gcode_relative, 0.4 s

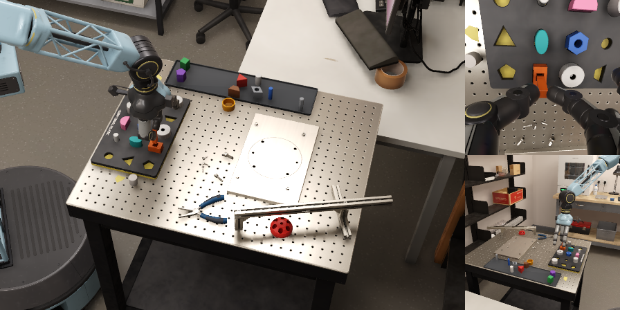R 480 -321 979, 5 8 -100, 55 83 9, 7, tips 0 -16 175, 30 94 176, 0 15 177, -30 98 176. Base. Camera 283 -1594 2383, 20 61 -76, 95 -30 1

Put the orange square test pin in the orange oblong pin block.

G91 G1 X-0.8 Y0.4 Z-8.5 A0.2 B-0.3 C0.1 S0.0
